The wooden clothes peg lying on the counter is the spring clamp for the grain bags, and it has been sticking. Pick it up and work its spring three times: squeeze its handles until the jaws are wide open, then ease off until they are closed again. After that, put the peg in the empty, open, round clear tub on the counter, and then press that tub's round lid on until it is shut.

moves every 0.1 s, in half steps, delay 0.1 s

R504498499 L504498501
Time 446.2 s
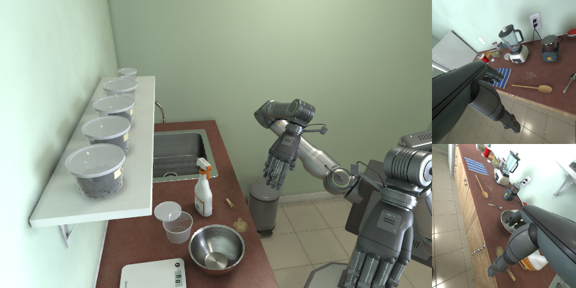C531 R564664470500600500442500418114t518487647i525624648m505625649r485625645l467623622e563647568 L579640355500600500558500582114t518513647i525376648m505376649r485375645l467377622e653648383

R504494499e495502497 L504496501
R504488499e495496497 L504490501
R504478501e493488495 L504480501e498480502
R504470501e493476495 L504470501e498470502
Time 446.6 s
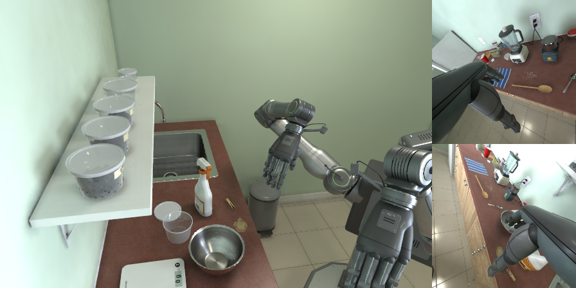C531 R564663470500600500442500418114t518487647i525624648m505625649r485625645l467623622e563645568 L579639355500600500558500582114t518513647i525376648m505376649r485375645l467377622e653646383

R504460499e493466495 L504460501e498460502
R504450499e500452498 L506450501e499450504
R504440499e516434507 L504442501e501438506
R504430499e534418513 L504432501e504428511
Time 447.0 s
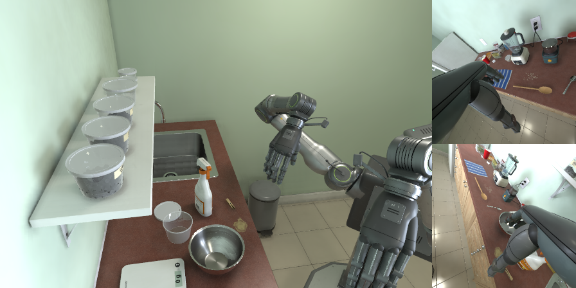C531 R564657470500600500442500418114t518487647i525624648m505625649r485625645l467623622e564640568 L579632355500600500558500582114t518513647i525376648m505376649r485375645l467377622e653641383

R504432501e524424509 L504434501e502430510
R504438501e506440501 L506438501e501438506
R504446499e493454495 L506446501e498446502
R502446498e493452497 L502448500e499446504
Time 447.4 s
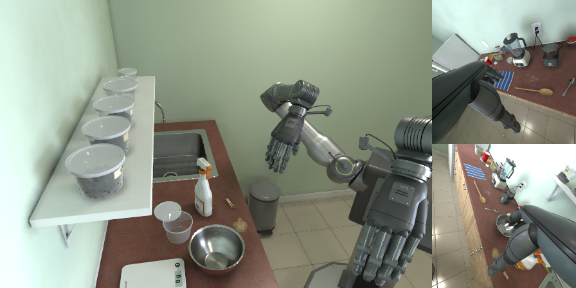C531 R565645471500600500442500418114t518487647i525624648m505625649r485625645l467623622e569624570 L579620355500600500558500582114t518513647i525376648m505376649r485375645l467377622e654627384

R502446500e498448498 L502446502e499446504
R504446501e493452497 L505446503e498446502
R506448501e487458495 L507448503e498450502
R506446501e491454496 L506448501e498448502
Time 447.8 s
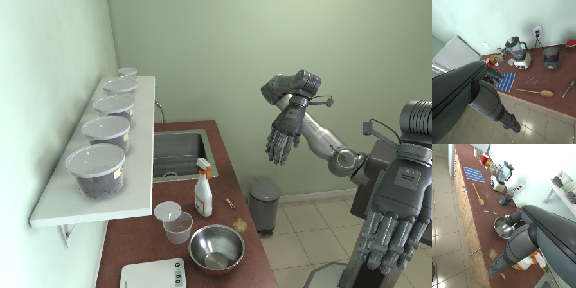C531 R565636471500600500442500418114t518487647i525624648m505625649r485625645l467623622e569616570 L579611355500600500558500582114t518513647i525376648m505376649r485375645l467377622e654618384

R504446499e491454496 L504450499e498448502
R502444500e498448498 L504446501e499444504
R504446499e493452495 L506446501e499446504
R504444501e498448498 L507444503e499442504
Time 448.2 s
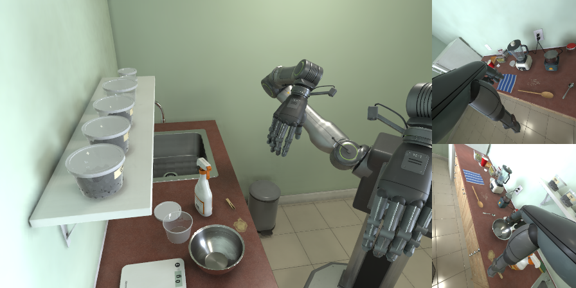C531 R564628470500600500442500418114t518487647i525624648m505625649r485625645l467623622e568609570 L579604355500600500558500582114t518513647i525376648m505376649r485375645l467377622e654611384

R504446501e493452495 L506446501e499446504
R504444501e497450497 L504446501e499444504
R504448499e489456494 L504448501e498448502
R504446499e489454494 L504448501e498446502
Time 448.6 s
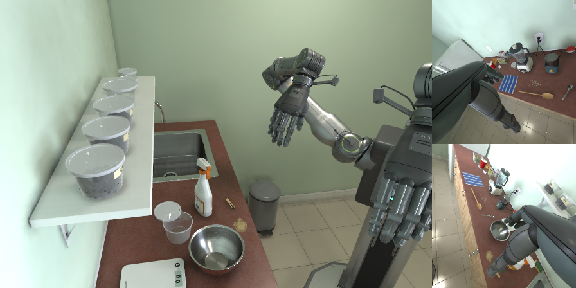C531 R564618470500600500442500418114t518487647i525624648m505625649r485625645l467623622e569597570 L579593355500600500558500582114t518513647i525376648m505376649r485375645l467377622e654600384

R504444499e493450497 L504444501e499442504
R504444501e495450497 L504444501e499442504
R504446501e493452495 L506446501e499446504
R504446501e491454496 L507448503e498448502
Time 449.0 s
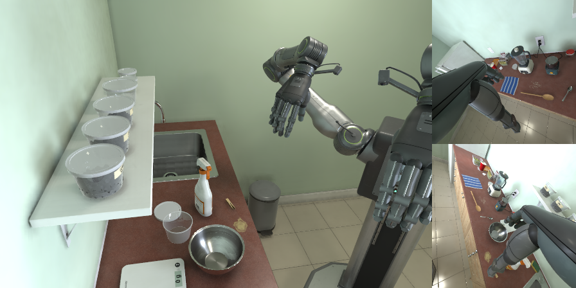C531 R564609470500600500442500418114t518487647i525624648m505625649r485625645l467623622e568588570 L579584355500600500558500582114t518513647i525376648m505376649r485375645l467377622e654591384

R504444499e495450497 L506446501e499446504
R504444499e493452495 L504446501e499444504
R504444501e493450495 L504444501e499442504
R504448501e484458493 L506448501e498448502
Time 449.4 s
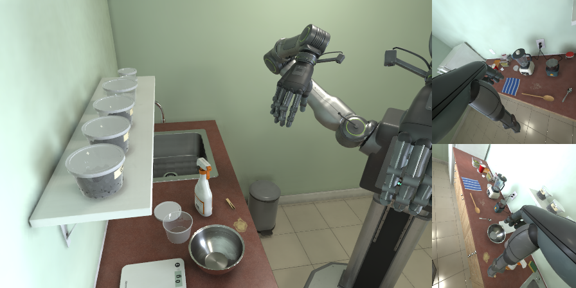C531 R564600470500600500442500418114t518487647i525624648m505625649r485625645l467623622e569581570 L579576355500600500558500582114t518513647i525376648m505376649r485375645l467377622e654584384

R504452501e473470487 L506454501e496456499
R504462501e457488481 L506464501e495468497
R504472499e464492483 L504474501e496476499
hold
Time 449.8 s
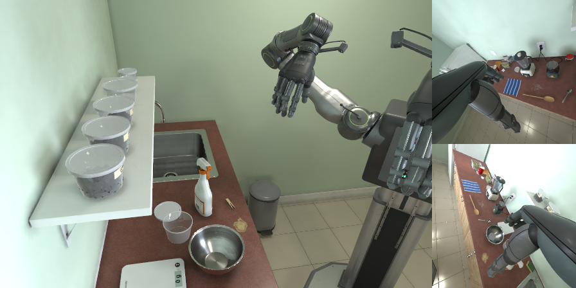C531 R564593470500600500442500418114t518487647i525624648m505625649r485625645l467623622e563575568 L579568355500600500558500582114t518513647i525376648m505376649r485375645l467377622e653576383

L504492501
hold
hold
L507496503
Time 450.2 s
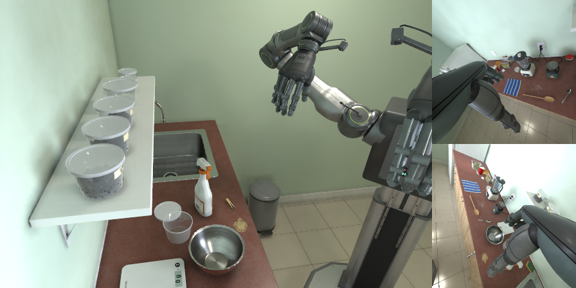C531 R564592470500600500442500418114t518487647i525624648m505625649r485625645l467623622e563574568 L579568355500600500558500582114t518513647i525376648m505376649r485375645l467377622e653575383

hold
hold
Ri499500500m500497500
Ri497500500m500477497r500485501l500496502
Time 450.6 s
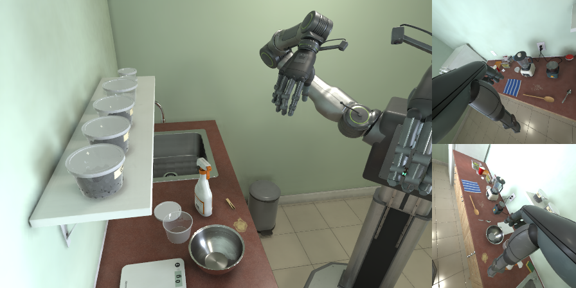C531 R564592470500600500442500418114t518487647i525624648m505624649r485625645l467623622e563574568 L579568355500600500558500582114t518513647i525376648m505376649r485375645l467377622e653575383

Ri495500500m501444479r500454492l503468508
Ri494500500m502436451r502429461l507434492
Rm502457447r503442441l509431457
Rm502485464r503473450l505460445
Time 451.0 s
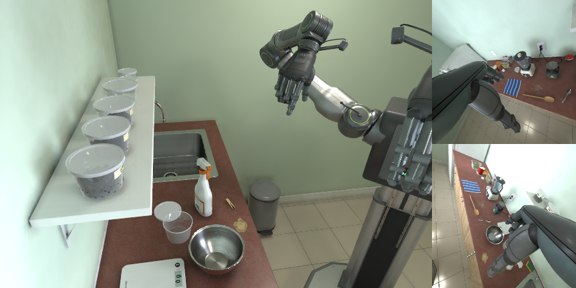C531 R564592470500600500442500418086t518487647i519623648m506559613r486560620l471568624e563574568 L579568355500600500558500582114t518513647i525376648m505376649r485375645l467377622e653575383

Rm501497486l501491460
Rl500501487
Rr500500497
Rm500500499r500501495l500501497
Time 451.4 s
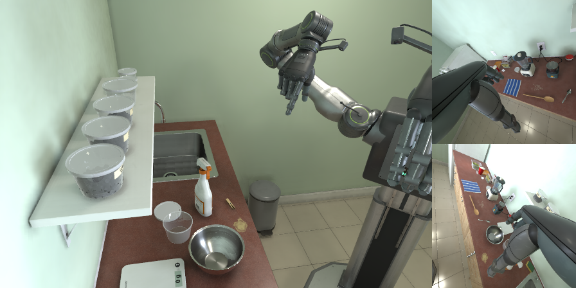C531 R564592470500600500442500418083t518487647i518624648m507552589r488547583l475545574e563574568 L579568355500600500558500582114t518513647i525376648m505376649r485375645l467377622e653575383

hold
Rr500500498l500501498
Rr500501500
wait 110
R497522486501508485500t500501500i500496501
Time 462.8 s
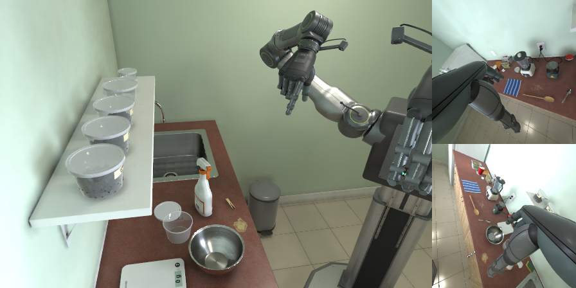C531 R564592470500600500442500418083t518487647i518624648m507552588r489548579l475546571e563574568 L579568355500600500558500582114t518513647i525376648m505376649r485375645l467377622e653575383

R490548471501516467500t500504501i500491501
R483576459504524452500t500507501i500488501
R480590453504528444500t500509501i500488501
R481596457506532443500t500510500i500490500e460538474
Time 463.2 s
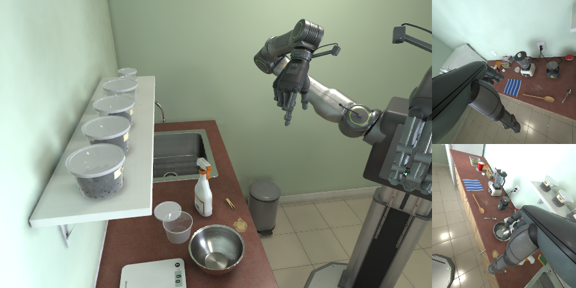C531 R562603464524597500435516426069t518495648i518611649m507552588r489548579l475546571e554581562 L579568355500600500558500582114t518513647i525376648m505376649r485375645l467377622e653575383

R486594462506534443500t500510500i500490500e472534482
R489590470507536447500t500511500i500490494e472544484
R492594471509540445500t500510499i500489488e461570480
R488608472512548440500t500510495i501490484e457592481
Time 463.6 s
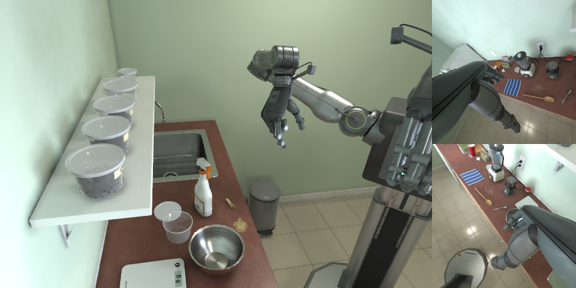C531 R561617458552585497431540439051t518506648i518597646m507552588r489548579l475546571e550586559 L579567355500600500558500582114t518513647i525376648m505376649r485375645l467377622e653575383

R485624470514556434500t499510487i501491487
R487630476516562433500t501511482i502491492
R492628481517566435500t501509485i501491497
R497622488519568437500t501508492
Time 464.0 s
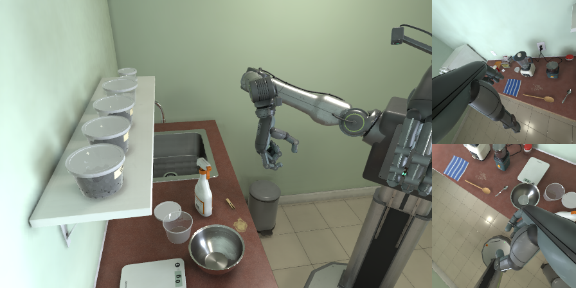C531 R559640452580555477440574470027t519522630i520583629m507552588r488548579l475546571e543605557 L578568355500600500558500582114t518513647i525376648m505376649r485375645l467377622e653575383

R505616493520570439500t501509498i500495500
R505610495520572441500t501509500
R505604497520572442500t500499501i501497499m500500499r500500499l500500499
R508598498520572442500t500497500i500499500m499500500l501500500
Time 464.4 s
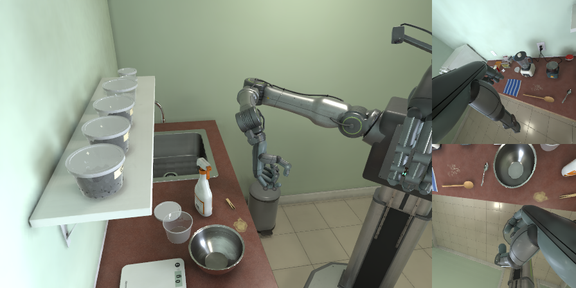C531 R559656449582531451463593497016t520531628i520579629m508552588r488548579l475546571e543615561 L579567355500600500558500582114t518513647i525376648m505376649r485375645l467377622e653575383

R510588498520572442500t500500499m500500501
R512578499518572443500t501504499m500500501
R513568501518572441500
R513560503516572439500t500505498i501494498m500500498r500500498l500500498
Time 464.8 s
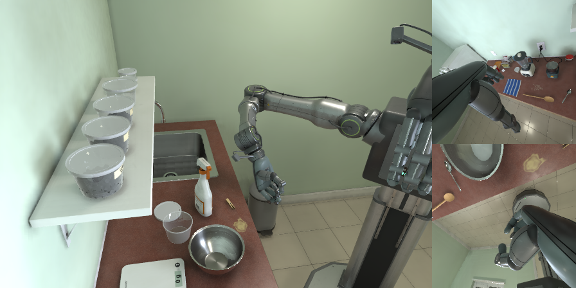C531 R559671447561512422501599515016t520531628i521578629m507552589r489548578l475546571e547626567 L579568355500600500558500582114t518513647i525376648m505376649r485375645l467377622e653575383

R511552504514572440500t499500500i500501500m500501500r500500501l499500500
R509544506511572438500t500501501i500501501r500500501
R508536509509570437500m500500501l500500501
R504530511507570435500i500501500
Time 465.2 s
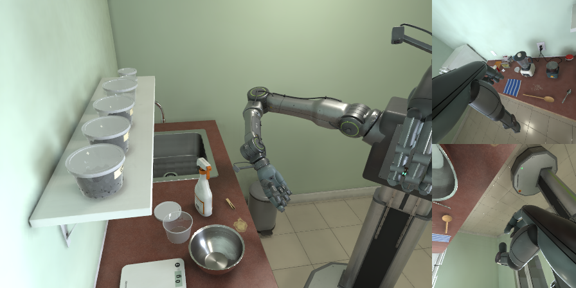C531 R559681446520501402549587511014t520533628i521578630m507552588r489548579l474546571e553632576 L579568355500600500558500582114t518513647i525376648m505376649r485375645l467377622e653575383

R499526515505570436500
R496524519503570436500
R491524524501570436500
R486524530501570436500
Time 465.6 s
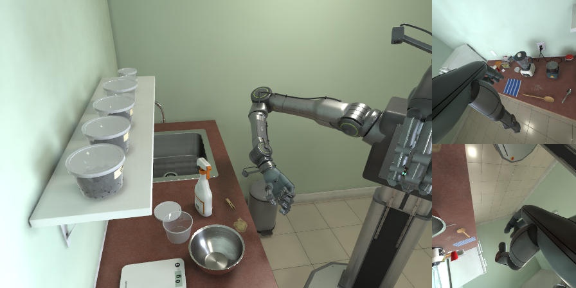C531 R556686449478503403578561484014t521534628i521579629m507552588r489548579l475547571e559635582 L579568355500600500558500582114t518513647i525376648m505376649r485375645l467377622e653575383

R482524532501568438500
R480522531500562445500
R482520528500554453500
R482518530499552455500
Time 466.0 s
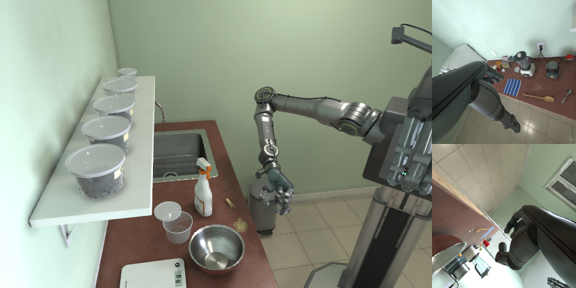C531 R551691455446517418582533453014t521534628i521579629m507552588r489548579l475547571e565637587 L579568355500600500558500582114t518513647i525376648m505376649r485375645l467377622e653575383

R477522538500558451500
R475524544498566443500
R474528549499572439500
R474530549497572437500
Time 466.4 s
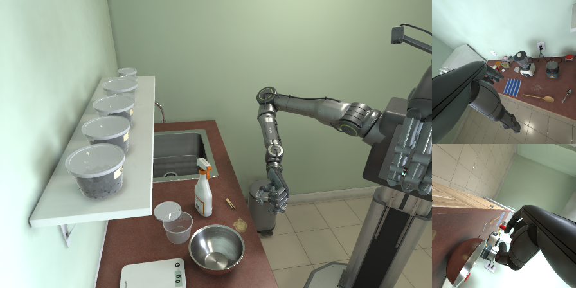C531 R546695461430534438569511428014t521534628i521579629m507552588r489548579l475547571e567638590 L579568355500600500558500582114t518513647i525376648m505376649r485375645l467377622e654575383

R475530546497572437500
R475530544495572438500
R475530544495572438500
R473532545495572438500
